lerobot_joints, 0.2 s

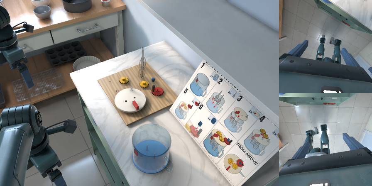R joints -19 134 43 133 -49 74 -119, 290 -196 1143, 0 0 -100, 0 -100 0, 110. L joints 121 40 -95 108 -63 97 -112, 389 144 1181, 0 0 -100, 0 -100 0, 110. Torso joints 438. Base. Camera 261 -562 1746, 47 49 -74, 73 -69 0
{"right_j1.pos": -18.7, "right_j2.pos": 133.6, "right_j3.pos": 43.0, "right_j4.pos": 133.0, "right_j5.pos": -48.6, "right_j6.pos": 73.9, "right_j7.pos": -119.3, "right_grip.pos": 100, "left_j1.pos": 121.3, "left_j2.pos": 39.9, "left_j3.pos": -95.1, "left_j4.pos": 107.6, "left_j5.pos": -62.6, "left_j6.pos": 97.0, "left_j7.pos": -111.6, "left_grip.pos": 100, "t1.pos": 437.9, "forward.pos": 0.0, "left.pos": 0.0, "turn_left.pos": 0.0}

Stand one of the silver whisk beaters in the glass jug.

{"right_j1.pos": -18.9, "right_j2.pos": 133.6, "right_j3.pos": 42.9, "right_j4.pos": 132.8, "right_j5.pos": -48.7, "right_j6.pos": 73.9, "right_j7.pos": -119.5, "right_grip.pos": 100, "left_j1.pos": 121.2, "left_j2.pos": 39.7, "left_j3.pos": -95.2, "left_j4.pos": 107.3, "left_j5.pos": -62.7, "left_j6.pos": 97.0, "left_j7.pos": -111.8, "left_grip.pos": 100, "t1.pos": 437.9, "forward.pos": 24.6, "left.pos": 1.2, "turn_left.pos": -3.6}
